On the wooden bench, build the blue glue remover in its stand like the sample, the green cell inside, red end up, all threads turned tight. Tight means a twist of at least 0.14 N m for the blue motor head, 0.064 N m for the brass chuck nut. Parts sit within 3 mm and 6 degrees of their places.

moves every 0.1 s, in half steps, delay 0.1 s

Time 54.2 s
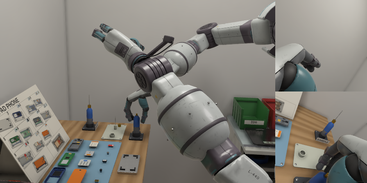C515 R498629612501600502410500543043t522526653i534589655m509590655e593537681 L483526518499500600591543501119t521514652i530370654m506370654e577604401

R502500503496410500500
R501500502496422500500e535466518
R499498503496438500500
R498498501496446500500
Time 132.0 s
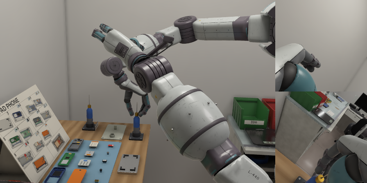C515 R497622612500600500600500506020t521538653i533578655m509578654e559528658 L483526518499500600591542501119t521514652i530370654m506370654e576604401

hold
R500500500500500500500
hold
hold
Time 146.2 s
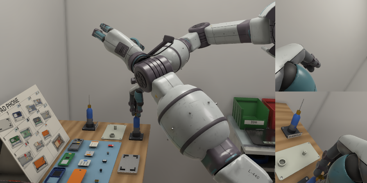C515 R498622612499600498467501594004t521545653i535570654m509568654e579537673 L483526518499500600591542501119t521514652i530370654m506370654e576604401

R496498498503590498500e438508447
R496498498503552498500
hold
R497498499501502497500
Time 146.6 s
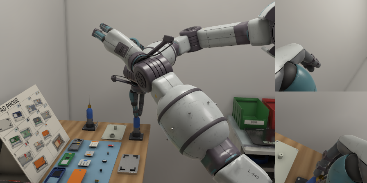C515 R498622612499600500527500596004t521545653i535570654m509568654e568541664 L483526518499500600590543501119t521514652i530370654m506370654e576603401

hold
hold
Rt501508497i498496499m500496498e496486500
R499500498501498502500t501503499i499498499m500498499
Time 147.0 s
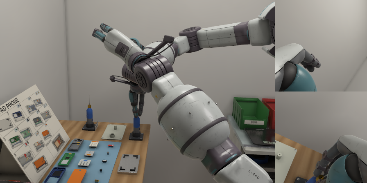C515 R498622612501600500528500596004t521545653i535570654m509568654e567541663 L483526518499500600591543501119t521514652i530370654m506370654e577604401

R499498498501496502500t500499500i501500500m500501500e494478499
Ri501500500e494476499
R497498499500498500500t500499500m500501500
R497500499499498498500t500499500i499501500
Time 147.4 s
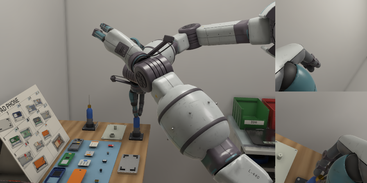C515 R498622612500600501526499597006t521544653i535571655m509570655e566537663 L483525518499500600590543501119t521514652i530370654m506370654e577603401

R498500501500496500500t500498500i499502500m500502500
R498500501500490500500t500495500i499506499m500507499
R500500500500456500500t500494500i499508499m500510499
R500500500500418500500m500509499e538466537
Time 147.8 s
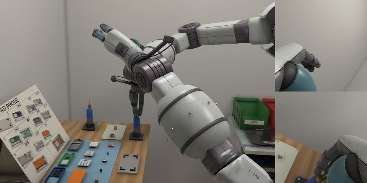C515 R497622612500600500522500597011t521542653i535574655m509572655e566536663 L483526518499500600591543501119t521514652i530370654m506370654e577603401

R503500501498400501500i499502500m500504500
R506496501498398501500i500499501m500499501
R507498503498396501500
R504500502498396501500
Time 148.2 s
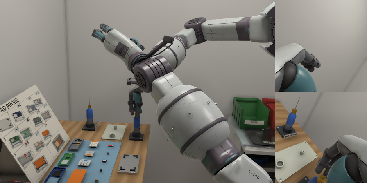C515 R498622612501600501457500590022t521538653i534579654m509580654e576530672 L483526518499500600591543501119t521514652i530370654m506370654e577603401

R504500502498396501500e598478556
R504498502497398502500
R504498502496406500500e581476538
R502498503496414500500
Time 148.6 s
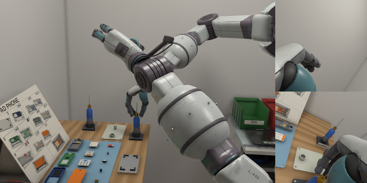C515 R498622612502600502406501535021t521537653i534579655m509579655e595525683 L483526518499500600591542501119t521514652i530370654m506370654e577604401

R499498503496424500500e541474516
R499500503496436500500
R498498501496446500500
R501502502496450500500e497470499
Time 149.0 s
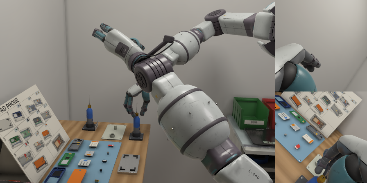C515 R498622613501600502402501478021t521537653i534579655m509579655e604520687 L483526518499500600590543501119t521514652i530370654m506370654e577603401

R498498501497452499500
R498498501498456501500
R497498502498460501500
R499502503499460498500e497516499
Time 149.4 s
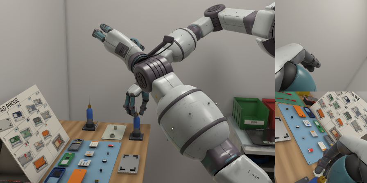C515 R498622613500600501416501445021t521537653i534579655m509579655e602514686 L483526518499500600591542501119t521514652i530370654m506370654e576604401

R498500501499460498500e504540502
R499500503499456498500e503552501
R498500504499448498500e496560498
R498500501499442498500
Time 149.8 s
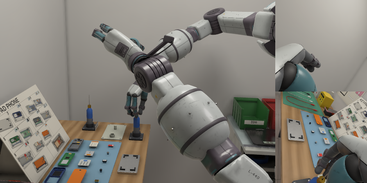C515 R498622613500600501437501422021t521537653i534579655m509579655e602520686 L483526518499500600591543501119t521514652i530370654m506370654e577603401

R500502500499436498500
R496498500500424500500
R497502499499410498500
R497504499501402497500e410518453
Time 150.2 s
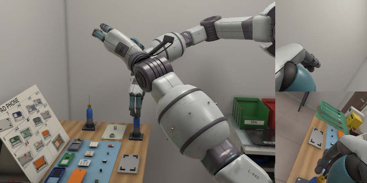C515 R498622613500600500482500402021t521537653i534579655m509579655e595529683 L483526518499500600590543501119t521514652i530370654m506370654e576604401

R494502499501398497500
R494500499503396498500e403504438
R496500498503398498500
R498500497503398498500e416488435
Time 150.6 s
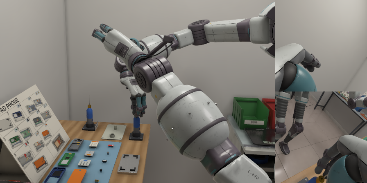C515 R497622613499600499554499416021t521537653i534579655m509579655e577533673 L483526518499500600591542501119t521514652i530370654m506370654e576604401

R499502498505396497500e422476438
R496498498506396498500e434472445
R499502498506402498500
R497498499504436500500
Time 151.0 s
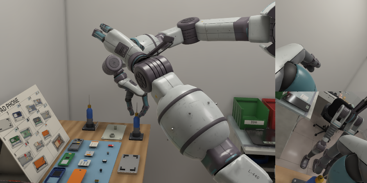C515 R497622612500600498597500477021t521537653i534579655m509579655e562529661 L483526518499500600591542501119t521514652i530370654m506370654e577604401

R498498501504476500500
hold
hold
hold
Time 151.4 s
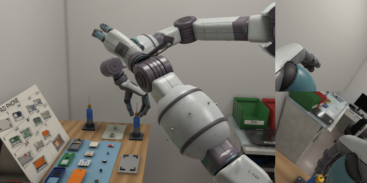C515 R497622612501600500600499505021t521537653i534579655m509579655e559528658 L483526518499500600591543501119t521514652i530370654m506370654e576604401

hold
Rt500502500i500497500m500498500
Rt500505500i500494500m500495500
R501502502i500494500m500494500
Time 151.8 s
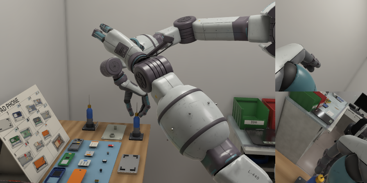C515 R497622612501600500600499505020t521538653i534578655m509578655e558528658 L483526518499500600591542501119t521514652i530370654m506370654e576604401

Rt500505500i500493500m500494500
R500500500500502500500t500505500i500493500m500494500
Rt500505500i500493500m500494500
R498500501t500499500i499499499m500494500
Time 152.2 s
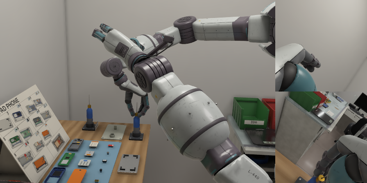C515 R497622612501600500600499505008t521543654i534571656m509571655e559528658 L483526518499500600591542501119t521514652i530370654m506370654e576604401

Rt501504499i498495498m500498499
Rt501509497i498494497m500497497
R498502501500508500500t502514496i498491497m499496496e501494502
R498500501501542502500m499495497e513500513
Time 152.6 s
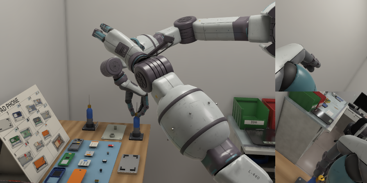C515 R497622613501600500600499504006t521543654i534570655m509569655e559529658 L483526518499500600591543501119t521514652i530370654m506370654e576604401

R501500502499578503500t502508497i499494498m500496498
R502500503498598501500t502508498i499493498e550512544
R502500503498602501500t502509497i498492497m500497499
R502498503498604501500t502512497e573506558
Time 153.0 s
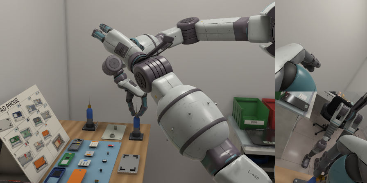C515 R497622613500600501590501456004t520544653i535569655m509569654e564530663 L483526518499500600591542501119t521514652i530370654m506370654e576604401

R504500502497604502500m499496498
R504500502497604502500e589496562
R504500502497604502500t503512496m500495498
R504498502499602503500e593486552
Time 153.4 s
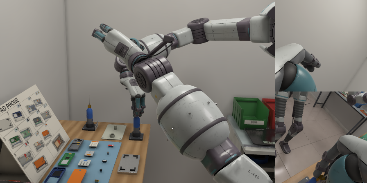C515 R497622613500600501534501406004t520545653i534568655m508569654e581530675 L483526518499500600591542501119t521514652i530370654m506370654e576604401

R504498500498598504500
R504500500498584504500e568478532
R503500501497568502500
R502500499498560501500
